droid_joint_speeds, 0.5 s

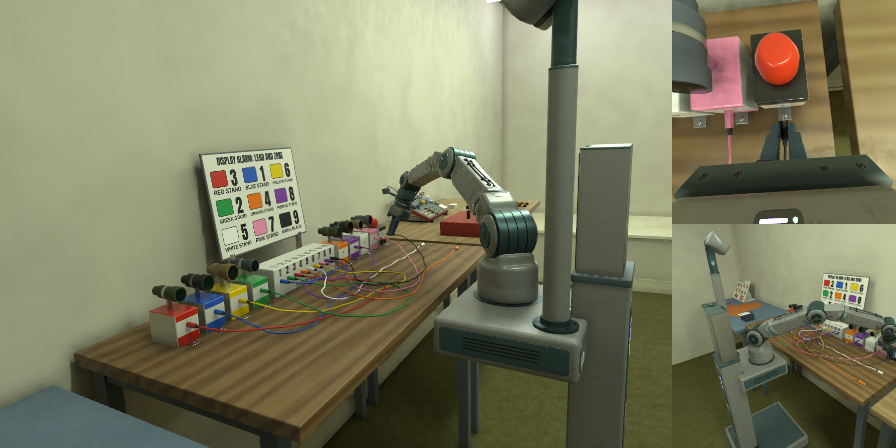R joints 52 61 18 49 3 55 -49, 635 -486 54, 40 2 -92, 4 -100 -1, 10. Torso joints 485. Base. Camera -230 1176 440, 55 -81 -18, -83 -55 -5

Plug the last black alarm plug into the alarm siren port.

[-0.08, 0.12, -0.02, -0.24, -0.01, 0.11, 0.04, 1.00, 0.000, 0.000, 0.000, 0.000]
